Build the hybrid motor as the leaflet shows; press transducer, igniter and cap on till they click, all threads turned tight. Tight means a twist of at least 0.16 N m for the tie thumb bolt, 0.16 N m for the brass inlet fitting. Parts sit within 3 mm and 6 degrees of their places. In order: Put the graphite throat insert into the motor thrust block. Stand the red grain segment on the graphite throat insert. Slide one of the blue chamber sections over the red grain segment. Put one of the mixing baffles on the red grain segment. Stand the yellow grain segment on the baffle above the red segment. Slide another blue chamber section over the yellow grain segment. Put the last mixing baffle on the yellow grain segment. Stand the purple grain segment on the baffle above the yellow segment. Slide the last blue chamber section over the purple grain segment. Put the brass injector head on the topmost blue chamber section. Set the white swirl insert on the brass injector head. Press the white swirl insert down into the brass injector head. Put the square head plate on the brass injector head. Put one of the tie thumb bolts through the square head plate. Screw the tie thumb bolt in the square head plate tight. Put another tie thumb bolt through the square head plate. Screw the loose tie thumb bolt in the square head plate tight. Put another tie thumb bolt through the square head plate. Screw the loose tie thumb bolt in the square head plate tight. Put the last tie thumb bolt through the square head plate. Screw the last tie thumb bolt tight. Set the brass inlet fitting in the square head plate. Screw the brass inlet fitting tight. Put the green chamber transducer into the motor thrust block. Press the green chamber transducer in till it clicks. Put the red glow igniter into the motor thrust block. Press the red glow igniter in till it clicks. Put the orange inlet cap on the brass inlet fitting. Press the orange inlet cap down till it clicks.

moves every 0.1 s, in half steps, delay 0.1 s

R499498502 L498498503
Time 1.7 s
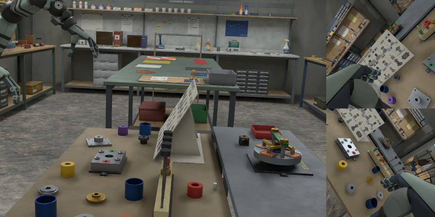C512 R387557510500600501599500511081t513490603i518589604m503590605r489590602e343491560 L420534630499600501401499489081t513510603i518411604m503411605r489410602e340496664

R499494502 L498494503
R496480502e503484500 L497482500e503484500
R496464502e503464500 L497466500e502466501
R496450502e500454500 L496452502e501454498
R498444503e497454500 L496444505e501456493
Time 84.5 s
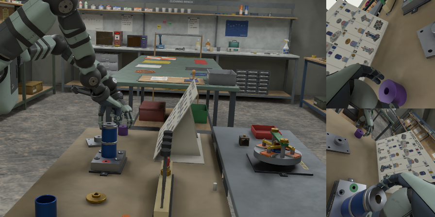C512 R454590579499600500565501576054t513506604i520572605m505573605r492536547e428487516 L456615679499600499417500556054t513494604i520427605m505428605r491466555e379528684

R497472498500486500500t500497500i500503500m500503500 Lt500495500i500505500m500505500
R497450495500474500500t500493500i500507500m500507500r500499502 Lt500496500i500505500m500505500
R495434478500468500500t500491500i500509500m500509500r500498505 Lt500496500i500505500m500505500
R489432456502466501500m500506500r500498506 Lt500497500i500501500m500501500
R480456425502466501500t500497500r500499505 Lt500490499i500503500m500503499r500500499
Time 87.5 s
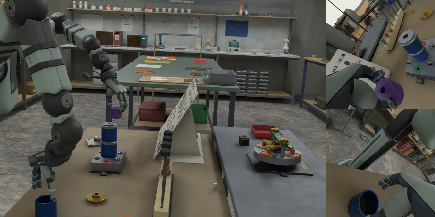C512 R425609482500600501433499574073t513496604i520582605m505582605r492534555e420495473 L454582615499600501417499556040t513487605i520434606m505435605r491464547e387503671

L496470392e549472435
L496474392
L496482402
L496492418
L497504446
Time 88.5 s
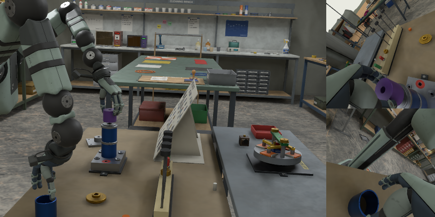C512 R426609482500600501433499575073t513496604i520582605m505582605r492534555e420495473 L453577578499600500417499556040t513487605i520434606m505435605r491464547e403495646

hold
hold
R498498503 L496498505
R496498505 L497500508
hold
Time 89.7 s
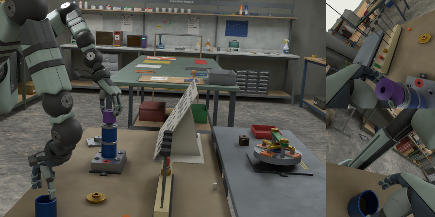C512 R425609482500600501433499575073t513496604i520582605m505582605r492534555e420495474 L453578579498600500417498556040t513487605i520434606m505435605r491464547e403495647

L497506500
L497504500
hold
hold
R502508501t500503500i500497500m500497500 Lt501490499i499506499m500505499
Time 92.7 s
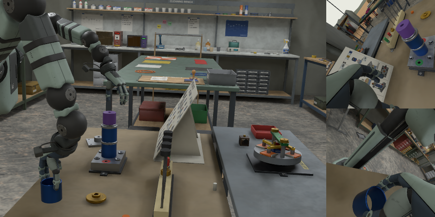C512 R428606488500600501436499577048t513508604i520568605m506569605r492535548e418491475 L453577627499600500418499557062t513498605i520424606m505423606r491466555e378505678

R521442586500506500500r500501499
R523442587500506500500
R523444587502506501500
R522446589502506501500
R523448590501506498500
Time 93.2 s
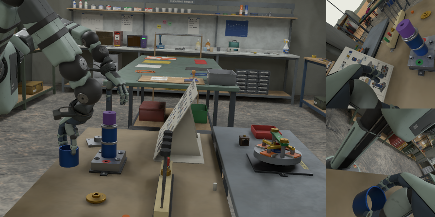C512 R435588513499600500441499580048t513508604i520568605m506569605r492536547e412483480 L453577627499600500418499557062t513498605i520424606m505423606r491466555e378506678

R523450590501506498500
R522452591500508500500
R524454593500508500500
R525454594
R524456593503506500500
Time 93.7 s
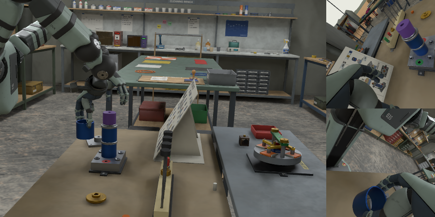C512 R442575537500600500446500584048t513508604i520568605m506569605r492536547e413481486 L453577627499600500418499557062t513498605i520424606m505423606r491466555e378506678

R524458593503506500500
R524460593500506500500
R524462595500506500500
R524468595501506498500
R521478586501506498500
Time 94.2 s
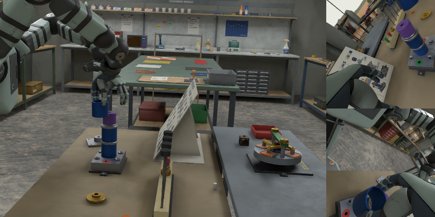C512 R449564562499600500450500586048t513508604i520568605m506569605r492536547e420482497 L453577627499600500418499557062t513498605i520424606m505423606r491466555e378506678

R517488572503506500500
R511502550503506500500
R507512526500506500500
R501510508
hold
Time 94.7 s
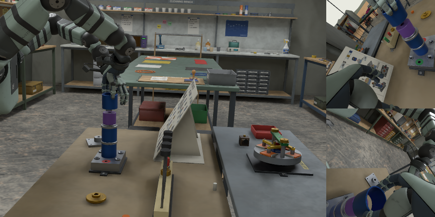C512 R454563579499600500454499589048t513508604i520568605m506569605r492536547e425485508 L453577628499600500418499557062t513498605i520424606m505423606r491466555e378506678

hold
R498498496501500498500
hold
hold
hold
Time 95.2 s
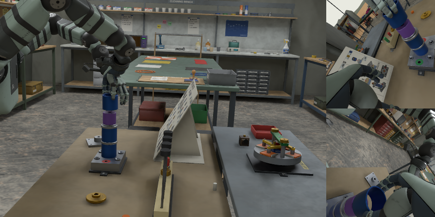C512 R454563579500600501455499589048t513508604i520568605m506569605r492536547e425485508 L453577627499600500418499557062t513498605i520424606m505423606r491466555e378506678

hold
L498498496
R498500496 L499498494
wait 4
R497500498
R497504500500500503500
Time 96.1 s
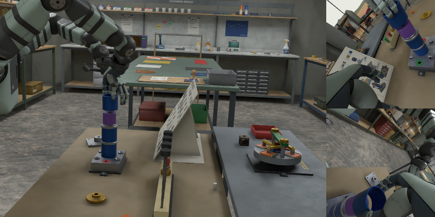C512 R454563579500600501455499589048t513508604i520568605m506569605r492536547e425485508 L453577627499600500418499557062t513498605i520424606m505423606r491466555e378505677

R497506500
R497506500500500503500
R498506499
R497508498 L497498498
R497510498
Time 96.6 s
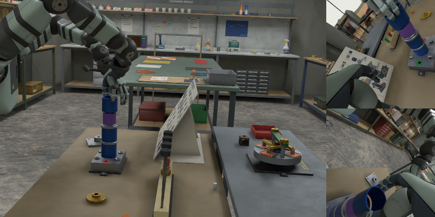C512 R454565579498600501455498589048t513508604i520568605m506569605r492536547e427486508 L453577627499600500418499557062t513498605i520424606m505423606r491466555e378505677

R497510498
R498510499
R498512499
R498512499
R497510498
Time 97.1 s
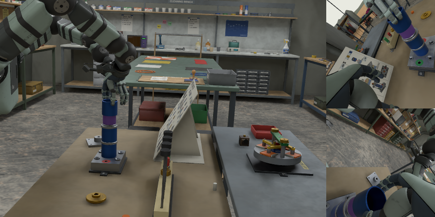C512 R454569579498600501455498589048t513508604i520568605m506569605r492536547e428487509 L453577627499600500418499557062t513498605i520424606m505423606r491466555e378505677

R497508498
R497510498
R498510499
R500510497
R500510497
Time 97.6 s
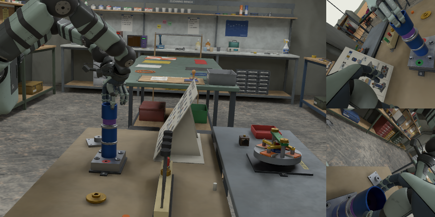C512 R454571579498600501455498589048t513508604i520568605m506569605r492536547e429488510 L453577627499600500418499557062t513498605i520424606m505423606r491466555e378505677

R498510499
R498510499
R498510499e510512497
R497510498
R497510498
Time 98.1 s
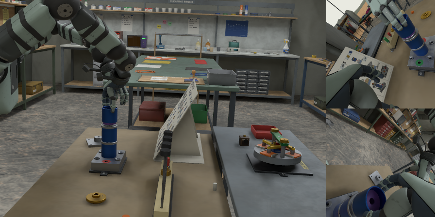C512 R454575579498600501455498589048t513508604i520568605m506569605r492536547e430490510 L453577627499600500418499557062t513498605i520424606m505423606r491466555e378505677

R498510499
R498510499
R500506497
R497504498
R497502498
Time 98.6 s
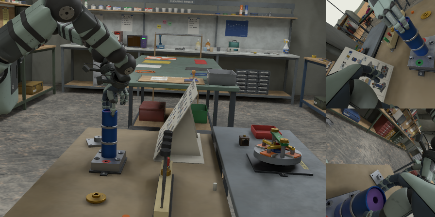C512 R454577579498600501455498589048t513508604i520568605m506569605r492536547e431491510 L453577627499600500418499557062t513498605i520424606m505423606r491466555e378505677

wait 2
Rt500508500i499496500m500497500
R500498497t500499500i500499500m500499500
Ri500501500m500501500
hold
R498498499t501500500i500501500m500501500
R498492499t500499500i500501500m500501500
R498472496t500495500i500506500m500505500
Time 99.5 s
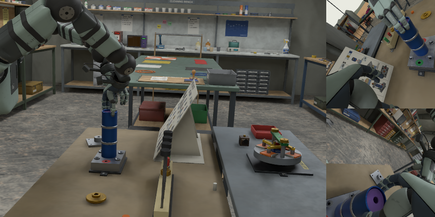C512 R454577579498600501455498589052t513506604i520570605m506571605r492536547e431491510 L453577627499600500418499557062t513498605i520424606m505423606r491466555e378505677

R499452489t500492500i500509500m500508500r500499504
R498448458t500490500i500511500m500510500r500498505
R497458423t500493500i500508500m500508500r500498506
R498484399r500499505
R500514390
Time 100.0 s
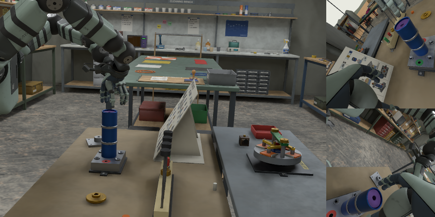C512 R454567569498600501455498589073t513496604i520582605m506581606r492534553e426486503 L453577627499600500418499557062t513498605i520424606m505423606r491466555e378505677

R500536393
R501544399498500499500r500500501
R500550403
R499556405
R499562408
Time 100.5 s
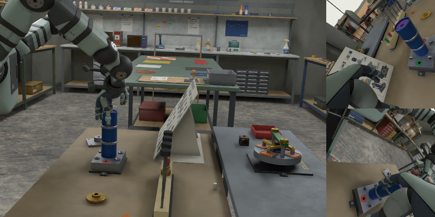C512 R454578542499600501455499589075t513495604i520583605m506582605r492534555e421486489 L453577627499600500418499557062t513498605i520424606m505423606r491466555e378505677

R500564410
R500570413e518534471
R501574419
R498580425500500497500
R498582432
